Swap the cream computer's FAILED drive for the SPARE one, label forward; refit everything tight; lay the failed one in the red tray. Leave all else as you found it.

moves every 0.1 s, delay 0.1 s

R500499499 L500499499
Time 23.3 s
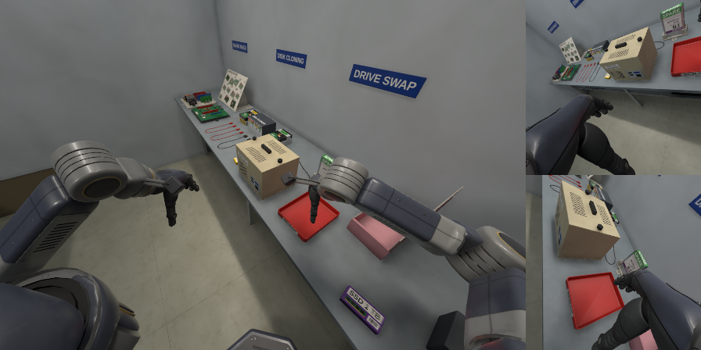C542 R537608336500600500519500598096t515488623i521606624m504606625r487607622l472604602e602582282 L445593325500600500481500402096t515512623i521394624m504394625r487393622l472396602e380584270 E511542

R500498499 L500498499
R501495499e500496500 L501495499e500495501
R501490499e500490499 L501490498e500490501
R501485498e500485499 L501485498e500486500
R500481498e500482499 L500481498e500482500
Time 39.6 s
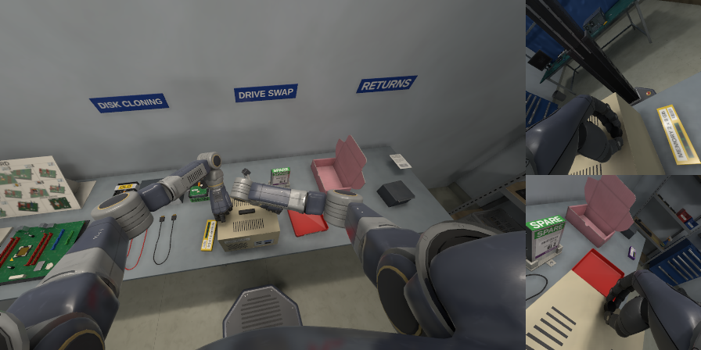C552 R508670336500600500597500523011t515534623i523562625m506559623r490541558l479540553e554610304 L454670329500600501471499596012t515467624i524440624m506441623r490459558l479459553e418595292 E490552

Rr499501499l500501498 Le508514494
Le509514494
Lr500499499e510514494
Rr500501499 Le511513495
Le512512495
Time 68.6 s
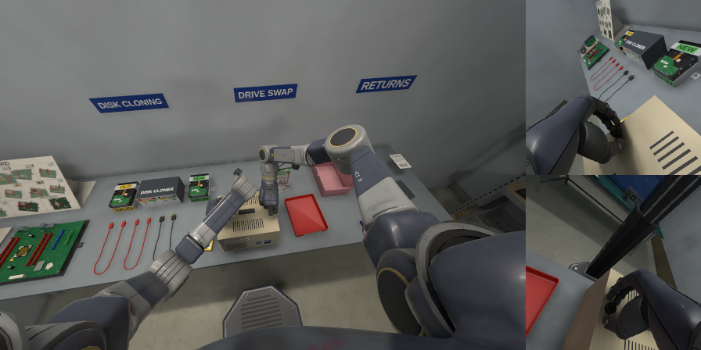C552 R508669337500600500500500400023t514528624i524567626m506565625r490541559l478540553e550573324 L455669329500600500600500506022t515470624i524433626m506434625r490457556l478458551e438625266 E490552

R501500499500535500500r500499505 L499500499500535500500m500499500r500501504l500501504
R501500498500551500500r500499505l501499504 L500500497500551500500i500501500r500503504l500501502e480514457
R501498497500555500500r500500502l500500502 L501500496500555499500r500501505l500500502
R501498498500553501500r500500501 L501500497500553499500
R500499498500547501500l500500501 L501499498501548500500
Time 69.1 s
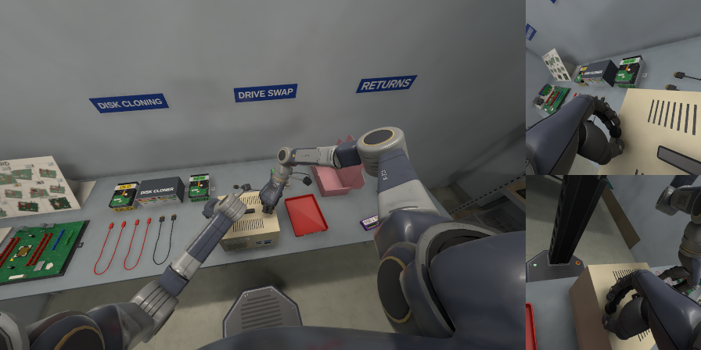C552 R509669337501600500431500428024t515527624i524567626m507566625r490540565l479539559e568572321 L454670329501600499576499435024t515472624i524434625m506433625r490460563l478461556e432630249 E490552

R500499499500542500500 L501499499501543500500r500500502l500500502
R500500499500541500500 L500499500501541500500r500500501
R499500500501541501500 L499500500501540500500
R499499499501540501500 L498500499501540500500l501500501
R499499499500538500500 L498499499501539500500
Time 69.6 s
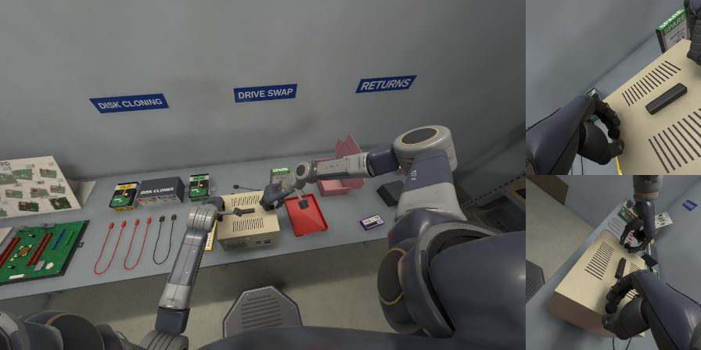C552 R508670337500600500400500500024t515527624i524567626m507566625r490540566l479539560e584567315 L454670329500600499506499400024t515472624i524434625m506433625r490460566l478461559e443633227 E490552

R499499499500535500500 L498499499501535500500
R498499499501532500500 L498500499500532500500
R498499500501531500500e481490509 L498500499500532500500e487501510
R498499501501538500500e491505504 L500500499500539500500e462495525
R500500500500549500500e502527499 L502500499500550500500
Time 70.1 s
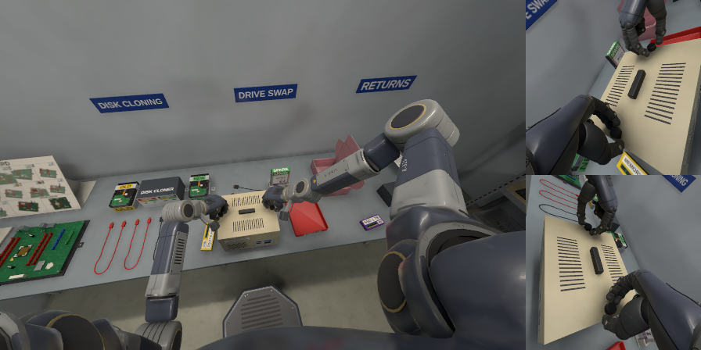C552 R508669337499600500421499561024t515527624i524567626m507566625r490540566l479539560e577556319 L455669330500600501444501417024t515472624i524434625m506433625r490460566l479461559e440633232 E490552

R501500498500556500500 L496502497499557500500
R501500498499559499500 L499500498500560499500
R499500499500559499500e482556495 L499499499500559500500
R499500500500559499500 L499499499500559500500
R500500500500559500500e468548492 L500499499500559500500
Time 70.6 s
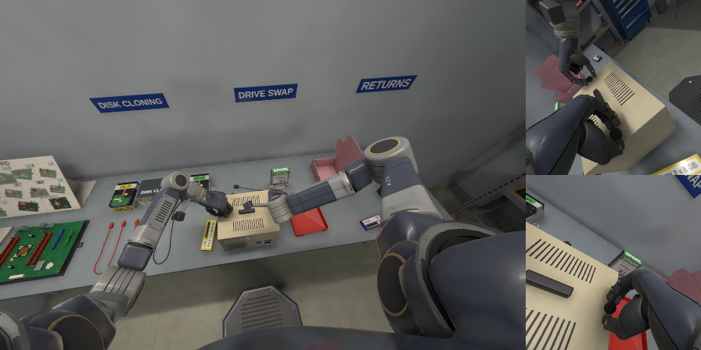C552 R509669337500600499516501599024t515527624i524567626m507566625r490540566l479539560e574577318 L454670329499600500401499510024t515473624i524434625m506433625r490460566l479461559e414622258 E490552

R500500499501559500500i500498499e462535495 L501499499500559500500t500501500i500501500
R500500499501559500500t500504500i500493499m500495500e461527496 L500499500500558500500t500496500i500505500m500504500
R500500500500559500500i500494500 L500499500500558500500
R500500499500543499500e476515494 L501499499500543500500i500505500m500504501
R501500498500519499500t500503500i500501500m499500500 L501498498499519500500t500497501i500504500m500504501
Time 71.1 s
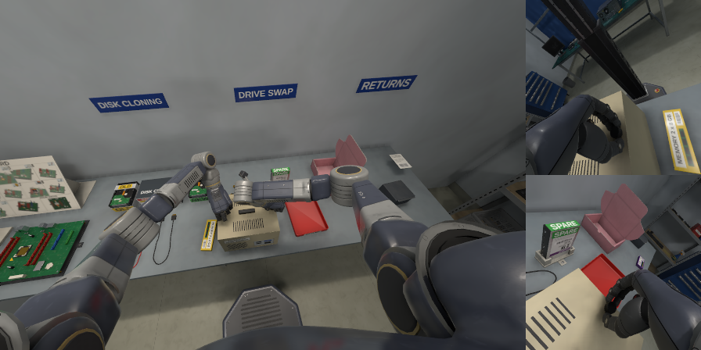C552 R508669337499600500595501531017t515530624i524562626m507563625r490540566l479539560e556596314 L454669329500600501463499593018t515470624i524437626m506436625r490460566l479461559e419604286 E490552

Rt500503500m500501500 L500499498500504500500t500497500i500501499m500504500
Rt500503499i499496499m500498499 Lt500497499i500503499m500501499
R500499499t500508497i499493498m500495498r500500497l500500497 Lt501491497i499506498m500502498r500500497l500500498
Rt500506498i499494499m500496499l501500497 Lt501489496i499507498m500503498
R501499499500494500500m500497499r500500497 L500499499500494500500t501494498i499504499m500501499r500500497l501500497
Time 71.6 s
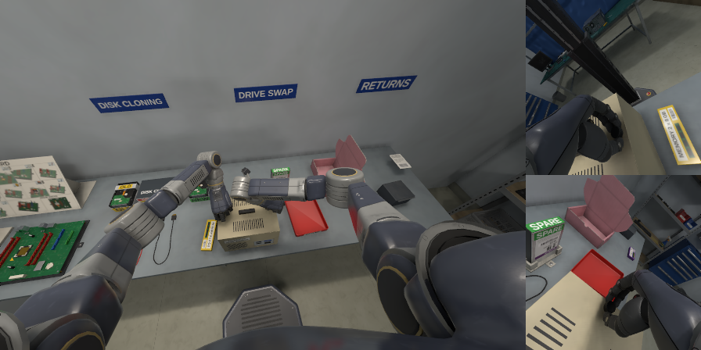C552 R508669337500600500597500523014t515532624i524561625m506561624r490540564l479539558e553598314 L454669330500600500471500596014t515468624i524439626m506440625r490460565l479461558e422603289 E490552

R500499499500473500500t500508498i499494498m500497499r500500497l501501497 L500499498500473500500t501493498i499505498m500501499r500500497
R500499499500452500500t501510497i499493498r500500497e525480508 L500500497500452500500t502492498i499506498m500502499r500500497l501499498
R500499499500442501500m500496499 L500500497500443500500t502490497m500503499l500500498
R500499498500441500500t502512496i499493498r500500497l500500498e534467508 L500499497500441500500t503489497r500500497l500500498e481530451
R500499498501442500500t502513496i498492498m499494498l500500498e533461507 L501499497500441500500t504487496i499506498m500503499l500500498
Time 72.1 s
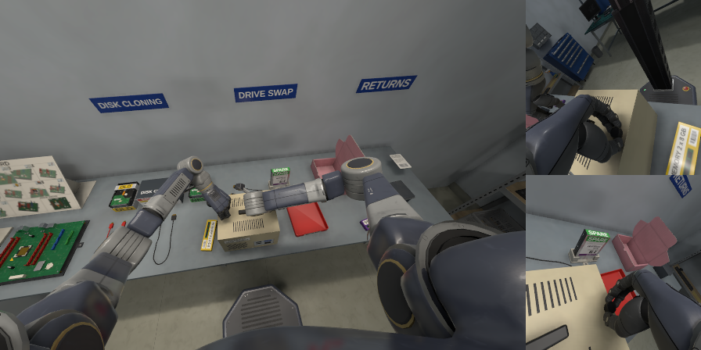C552 R508669337500600500557500582013t515532624i524561625m506560625r490540560l479540555e563591316 L454670329500600500415500553013t513468624i524440625m506440624r490460561l479460555e415611277 E490552

R500499499500442501500t502515495i498491497r500501497 L501500497500442500500t505486495i498507498m500504498r500499497l500499498
R501499498499442501500l500501498e541468493 L502500497501441500500t505485495m500505498l500499498
R501499498500442500500i499490497m500494497 L502499497501441500500t505484495i498508498m500506498r500499498l500499498
R500499498500442500500r499501499 L503499497500443500500r500499498
R500499498499444501500 L503500498500445500500l500499499
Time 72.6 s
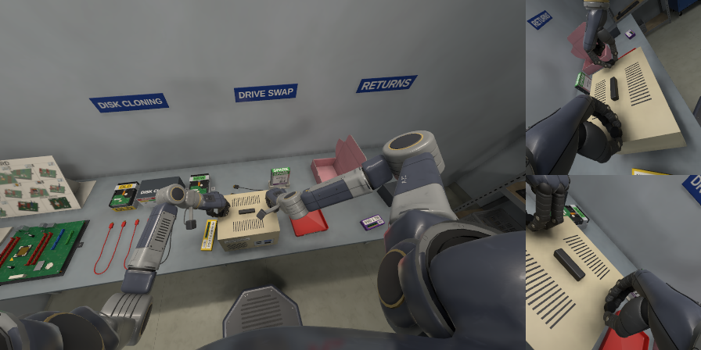C552 R509669337501600501452500588012t515533623i524561626m506560625r491541557l479541552e582571316 L454669329500600500416500447012t513467623i524440625m506440624r490459557l478459552e420628245 E490552

R500499498499447501500 L503500498500447500500r500499499
R500499498499450501500t502514496r500501499l500501499 L503499497500449501500
R500499498499454501500 L503499497500454501500t506484495r499498499
R499499498499458501500e485500507 L503500497500458501500
R499499498500461500500e488509505 L504500497500461501500
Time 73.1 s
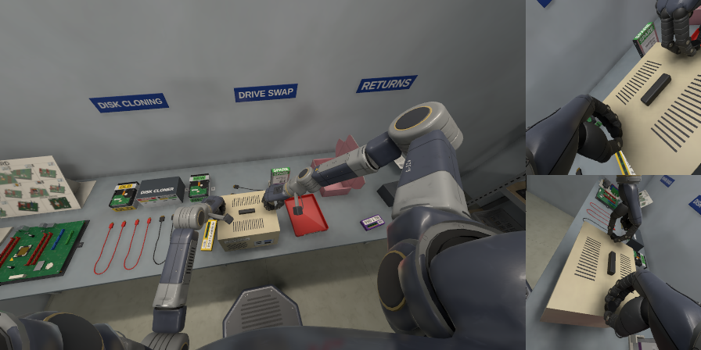C552 R509669337500600500401500511012t515534623i525561626m506561625r490542556l478542551e579556318 L454669329501600500495500400012t514467624i524440626m506441624r490458556l478458551e444633227 E490552

R499499498500461500500e490518504 L504500497499462501500
R499499499499461500500e490526503 L504500497499461501500
R499499499499462500500e489531502 L503500498500461501500e470496541
R499500499500458500500e479530504 L503501498500457501500i498510496
R499500499500452500500 L503500499499451501500
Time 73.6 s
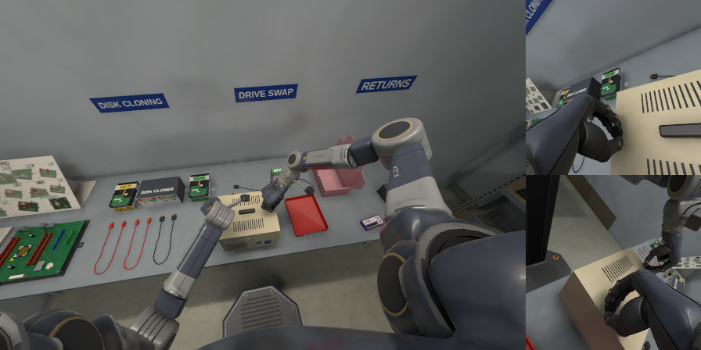C552 R509669337500600501420500440012t514534624i525560626m506561625r490542556l478542551e575566320 L454669329501600501565500424012t515467624i524439626m506440624r490457556l478458551e436633236 E490552

R499500499499447500500 L502500500499447501500
R499500499499444500500t505513496m500491497r500501500e445513507 L502500500499444501500
R499500498500454499500e457512503 L502499499499453501500
R499500498500477499500 L503498499499476501500
R500500498500494500500t505515495i497491496m500493497
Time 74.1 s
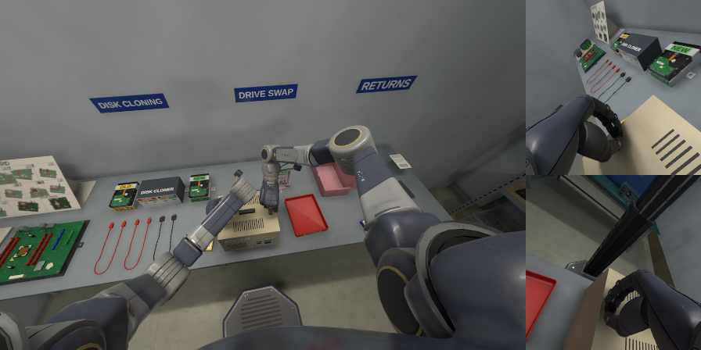C552 R509669337500600500498500400012t514532624i525559626m506560625r490543556l478542551e553573323 L455670329500600501600500504012t516467624i523439625m506441624r490457556l478458551e438625265 E490552

R500500498 L502499499
hold
Rt503509498i499495499m500496499 L502499499500500500500t501492498i499506499m500503499
Rt500501500i501499500m500499500 Lt500499500i500501500m500501500
Rt500499500i501501500m500502500 Lt500502500i500499500m500499500
